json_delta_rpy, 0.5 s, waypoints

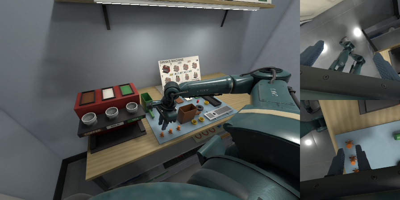R 346 -290 96, 2 13 -99, 98 -20 -1, 26. L 340 400 350, 0 -1 -100, 65 -76 1, 110. Base. Head -34 38. Camera 101 -48 528, 65 -44 -62, -56 -83 0

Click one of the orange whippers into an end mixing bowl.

{"right": {"position": {"x": -6.6, "y": 0.0, "z": -54.5}, "rotation": {"roll": 0.1, "pitch": -0.7, "yaw": 0.5}}, "left": {"position": {"x": 0.0, "y": -0.2, "z": 0.1}}, "base": {"forward": -0.1, "left": -0.1, "turn_left": 0.0}, "head": {"pan": 0.1, "tilt": 0.0}}
